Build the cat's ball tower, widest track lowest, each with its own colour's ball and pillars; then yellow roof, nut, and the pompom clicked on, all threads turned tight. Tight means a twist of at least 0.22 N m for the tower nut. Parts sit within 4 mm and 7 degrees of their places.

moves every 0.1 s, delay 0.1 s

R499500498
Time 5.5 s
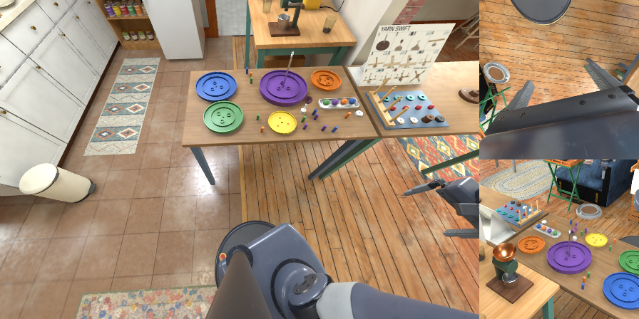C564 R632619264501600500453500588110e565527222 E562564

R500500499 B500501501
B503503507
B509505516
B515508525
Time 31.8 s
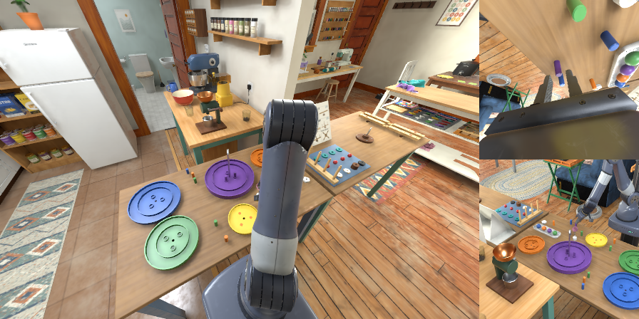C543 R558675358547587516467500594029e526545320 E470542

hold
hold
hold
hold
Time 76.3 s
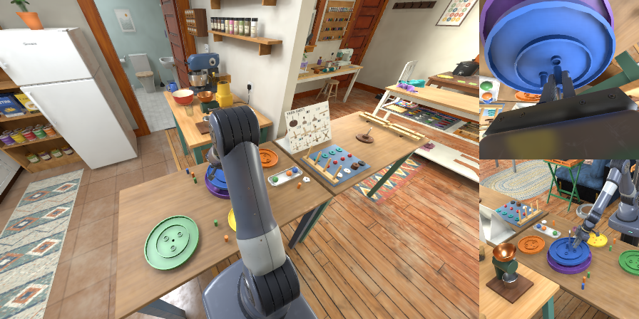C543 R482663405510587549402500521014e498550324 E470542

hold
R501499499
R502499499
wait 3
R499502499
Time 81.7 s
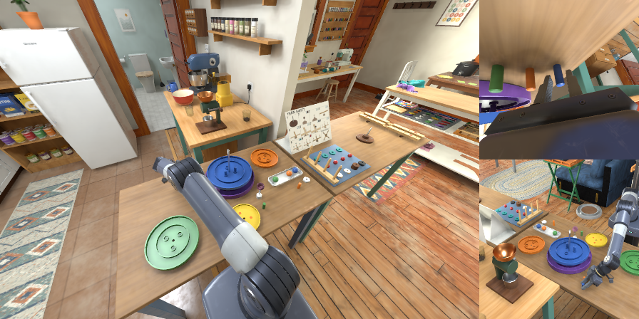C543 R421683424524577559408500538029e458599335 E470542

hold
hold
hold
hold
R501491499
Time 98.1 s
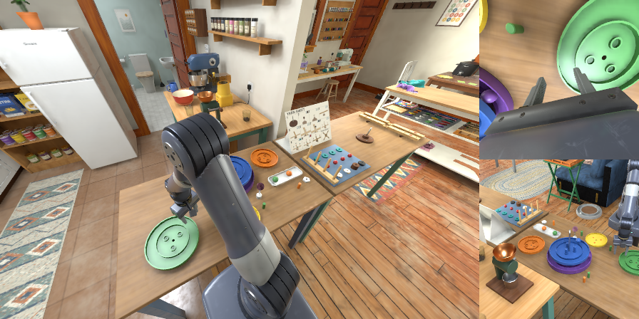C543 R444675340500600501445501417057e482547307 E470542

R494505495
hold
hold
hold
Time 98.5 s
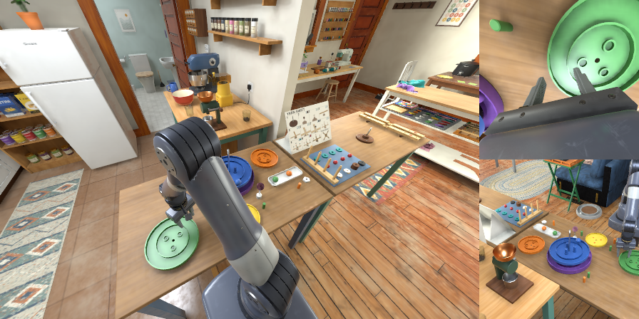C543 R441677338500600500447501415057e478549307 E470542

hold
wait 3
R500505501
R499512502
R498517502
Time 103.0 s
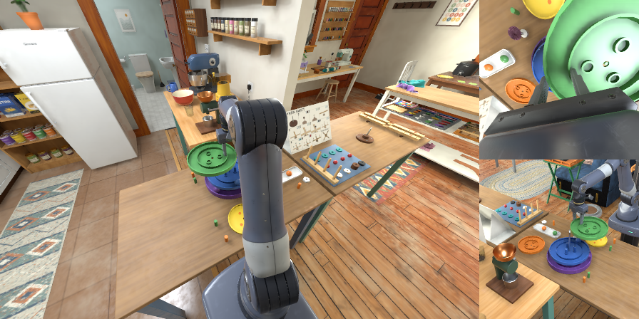C543 R493623397500600500405500469044e510543316 E470542

R536492538500513500500
R530502533500511500500
R522511523500508500500
R512513512501504500500
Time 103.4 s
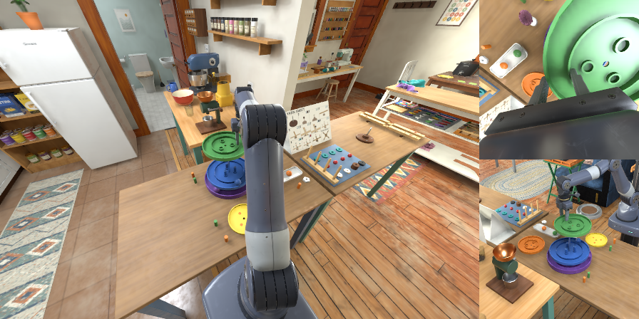C543 R507622411501600499401500486044e514550328 E470542

R504511503501502501500
R500506499
hold
R500499498
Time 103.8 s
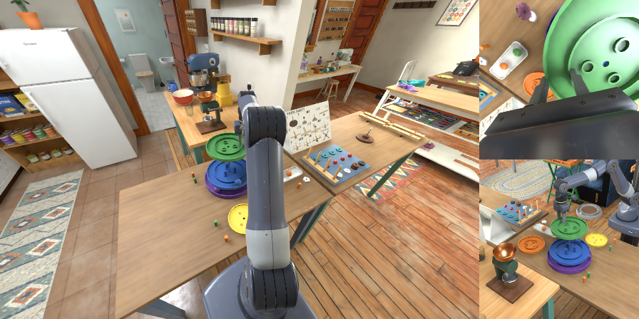C543 R509627414500600500401500489044e515553331 E470542

hold
hold
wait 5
R499499498
hold
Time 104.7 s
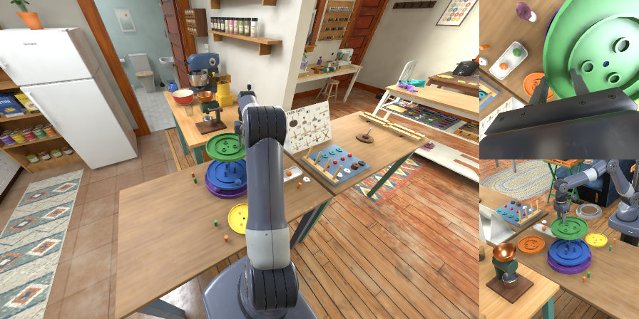C543 R509627414500600500401500489044e515553331 E470542

hold
hold
R499500499500499501500
R498503499500498501500
R499504499500498501500
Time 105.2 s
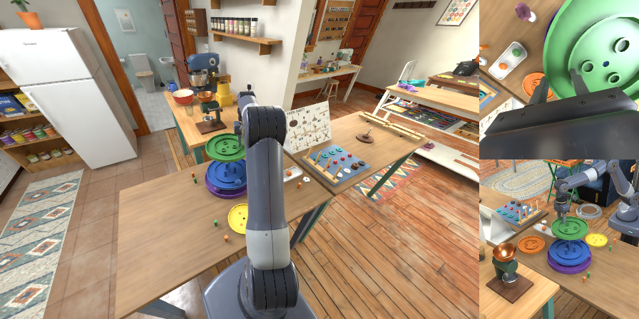C543 R509627413500600500401500488044e515553331 E470542

R500504499
R500504499
R500504499
R500502498
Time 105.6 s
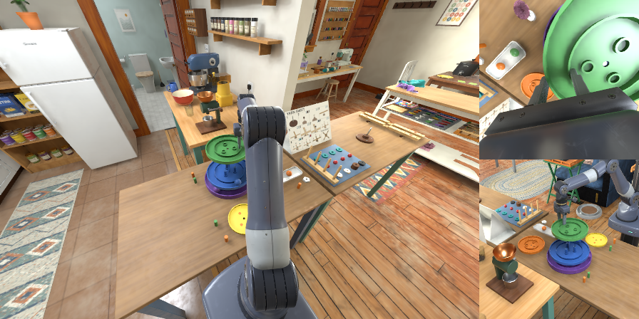C543 R508630413500600500401500487044e515553331 E470542

hold
hold
hold
R500505499
R500513499
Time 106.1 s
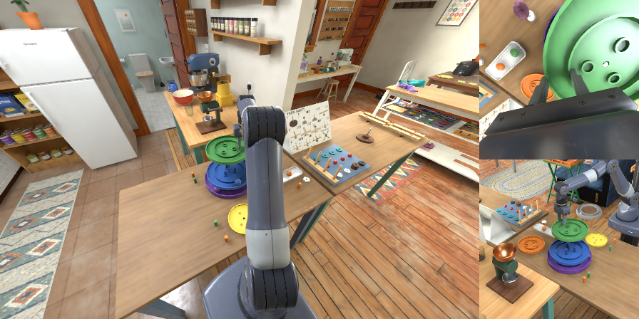C543 R508630413500600500401500487044e515553331 E470542

R501523499
R501530499
R500534499
R500534498
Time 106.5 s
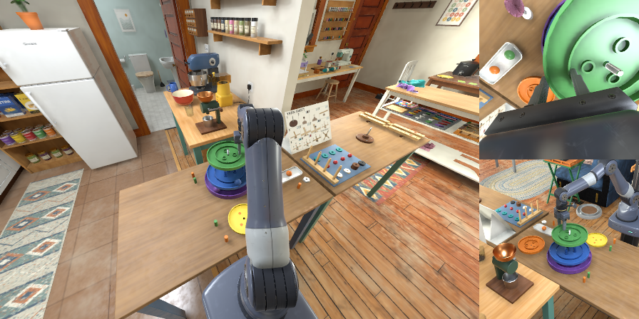C543 R508642413500600500401500487044e515555334 E470542

R500534498
R500531499
R500523499
R500513499
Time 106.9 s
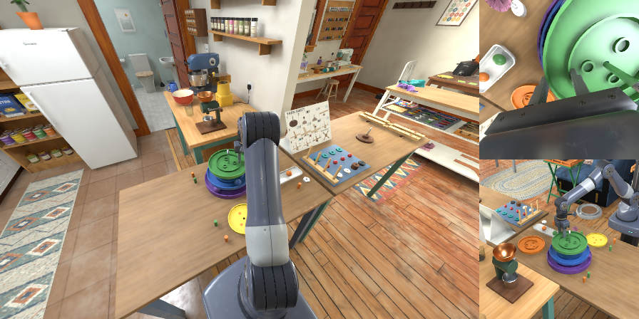C543 R508656413500600500401500487044e514559338 E470542

R501509498
R501507498
hold
R500500499
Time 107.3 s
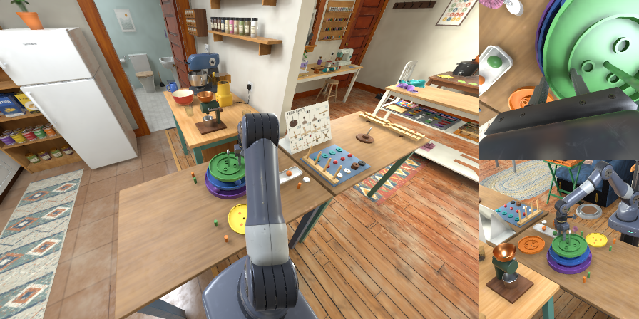C543 R509661413500600500401500487044e514561340 E470542

hold
hold
R500499499500500500510
hold
hold
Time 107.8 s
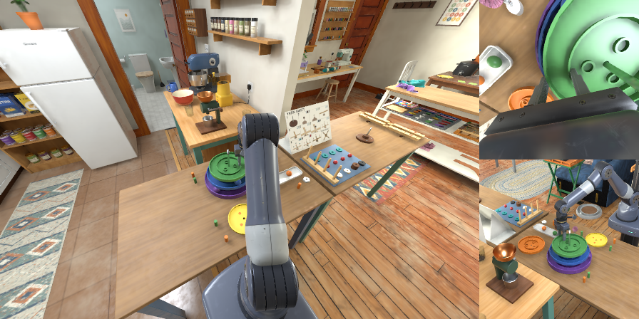C543 R509661413500600500401500487049e514561340 E470542

hold
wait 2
R500492499
R500485498
R502483493502504500500
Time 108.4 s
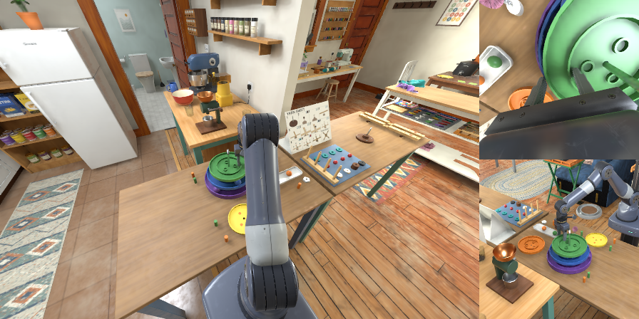C543 R508660413500600500401500487054e514561340 E470542

R503486485504508500500
R506489475507514500500
R509492467510518500475
R512495461511521499500
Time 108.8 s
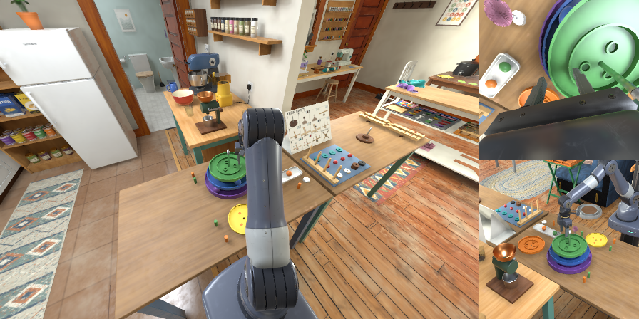C543 R510654408500600506400500499054e515553331 E470542

R513499458512523498500
R514503457512524497500
R516506456511523496500
R518510456510523495500
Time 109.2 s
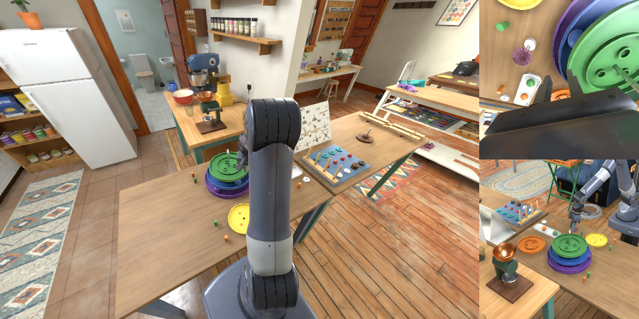C543 R515654391507597523405500532029e516542314 E470542

R520514456509524494500
R520518459508523494500
R521522463508521493500
R520526468506519494500
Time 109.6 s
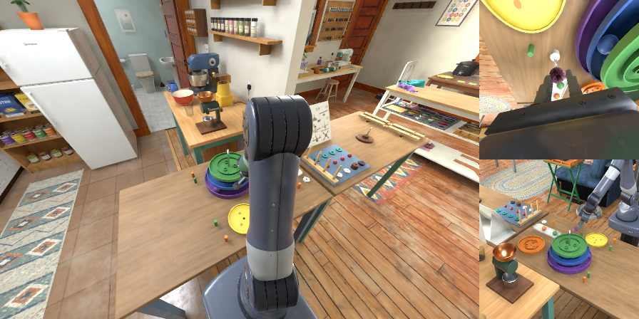C543 R523660372524592531421500562029e515538306 E470542

R519530474505516495500
R515528484503511496500
R509522493502506498500
R505512498
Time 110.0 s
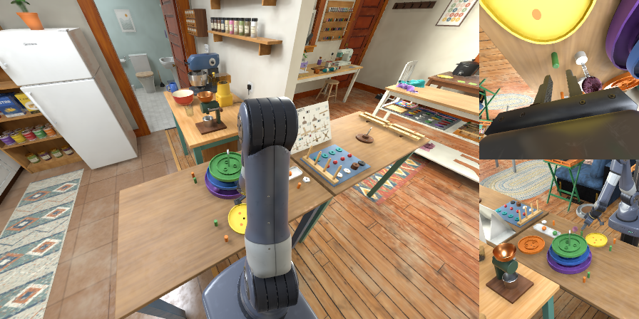C543 R531672361538587531437500578029e513542315 E470542

hold
hold
hold
hold
hold
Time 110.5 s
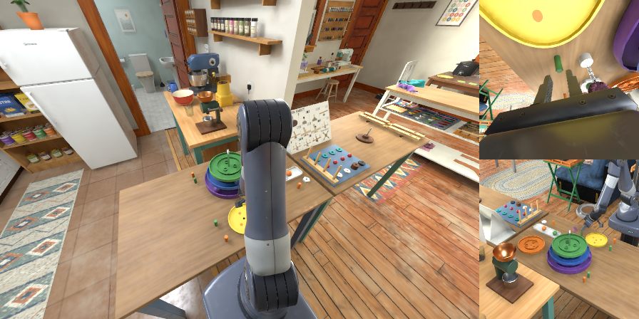C543 R532675361539587531439500579029e513544318 E470542

R500500501
hold
R501500500
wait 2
R500505501
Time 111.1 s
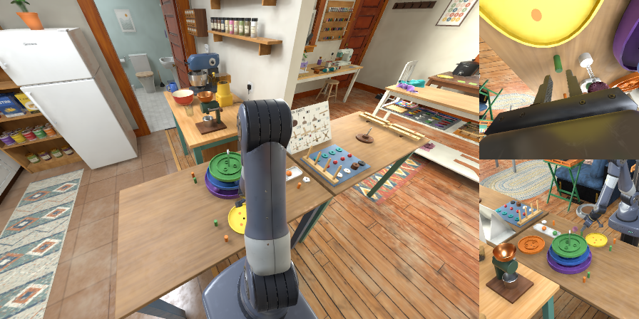C543 R532675361539587531439500579029e513544318 E470542

R500511501
R502516502
R503518502
R503515502
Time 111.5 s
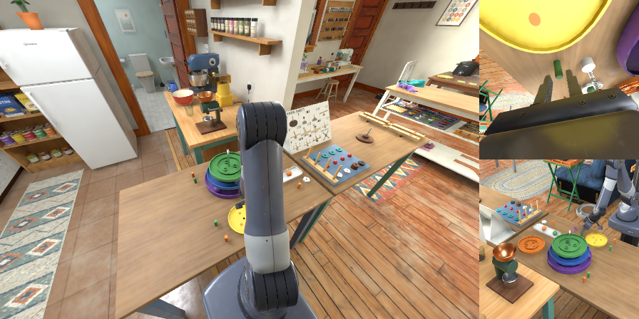C543 R533680362539587531439500579029e512547323 E470542

R502510502
hold
R500501500
hold
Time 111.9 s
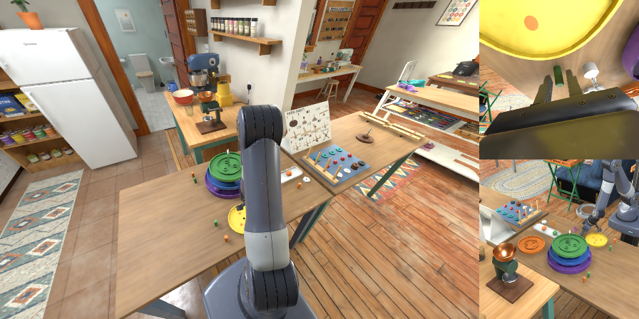C543 R533684363539587531439500579029e512551329 E470542

R500500499500500500470
hold
hold
hold
hold
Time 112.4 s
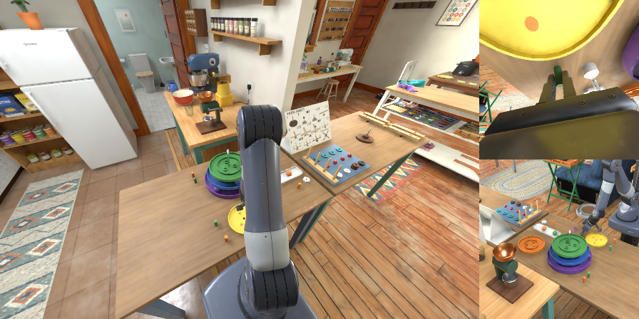C543 R533684363539587531439500579015e512551329 E470542

hold
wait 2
R500490500
R498480501
R489470503500503499500
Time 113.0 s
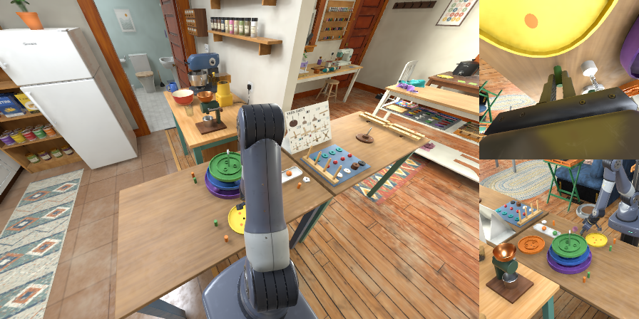C543 R533682363539587531439500579014e512550327 E470542

R478462507500506499500
R466461511500508499500
R460464513501510499500
R456467517500511499500
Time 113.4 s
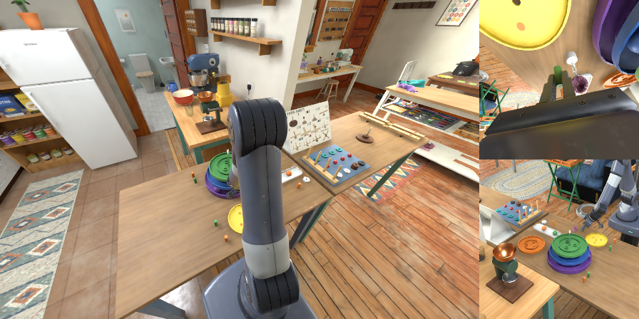C543 R522666366543586527446500584014e509542314 E470542

R455470520500512500500
R455473524500514500500
R456475528500515500500
R457478532500516500500
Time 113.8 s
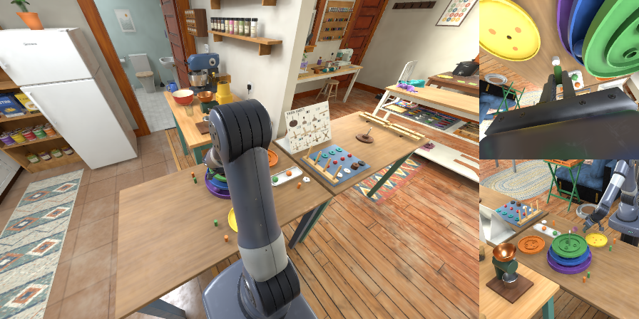C543 R502653375548586518464500593014e501542311 E470542

R460480536500517500500
R465484542501518500500
R470487546501518501500
R479493548500518501500
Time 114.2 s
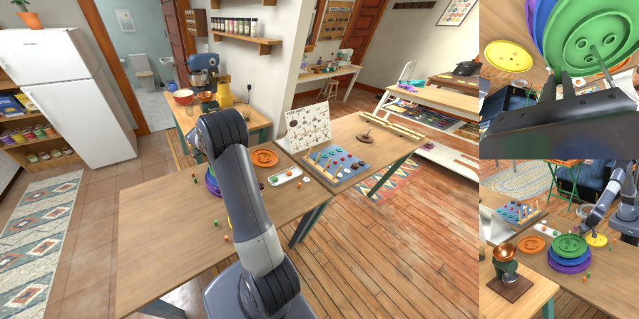C543 R485645392551586505489500599014e492552322 E470542

R487498551500518501500
R499506549501516500500
R508513544501514500500
R513516530501509500500
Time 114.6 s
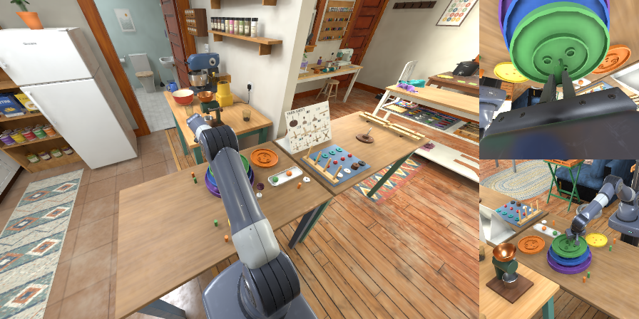C543 R481646412550586492515501599014e487572341 E470542

R512515515501504500500
R507508505
R503503501
hold
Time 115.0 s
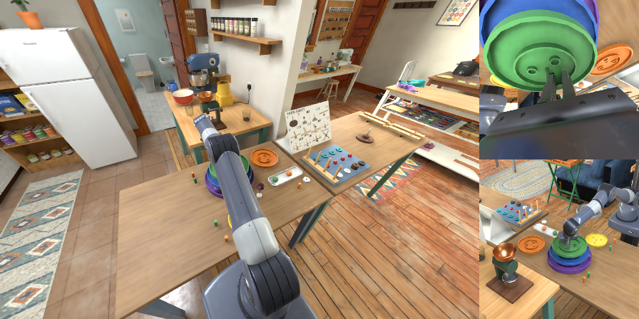C543 R484651418549587489521500598014e488584348 E470542

R501499499
hold
R499500499
R497502498
R497504498
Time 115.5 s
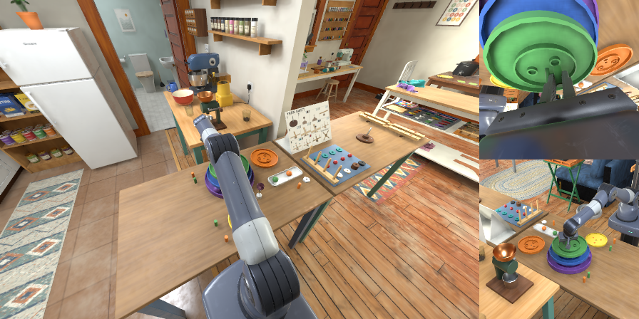C543 R484651418549586489521500598014e488584348 E470542

R499505499
R501506499
R501507499
R501505499
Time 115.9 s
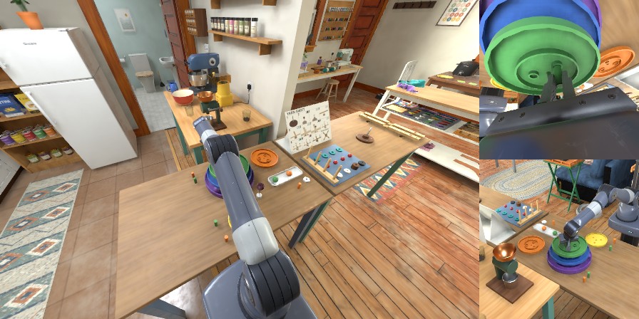C543 R484654418549586489521500598014e487585349 E470542

R500504500
hold
R501500499
hold
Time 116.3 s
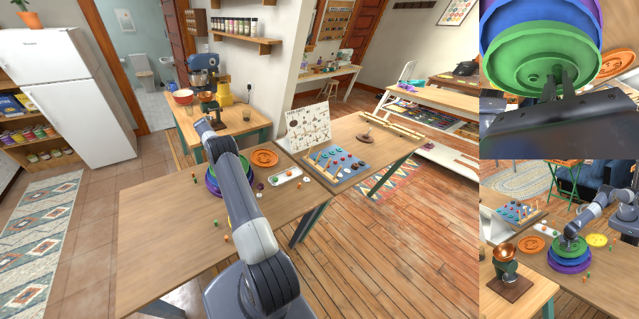C543 R483656418549586489521500598014e487586349 E470542

hold
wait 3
R501499498
hold
hold
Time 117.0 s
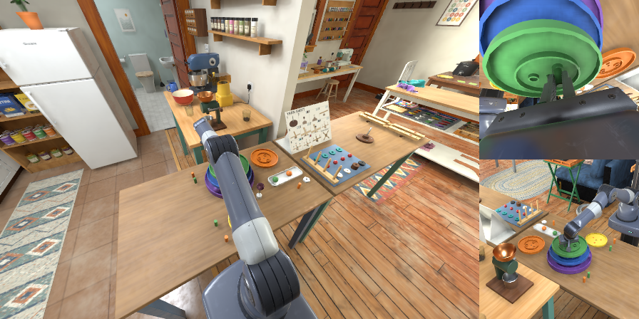C543 R484656418549587490521500598014e487585349 E470542

R501499499500501500512
hold
hold
hold
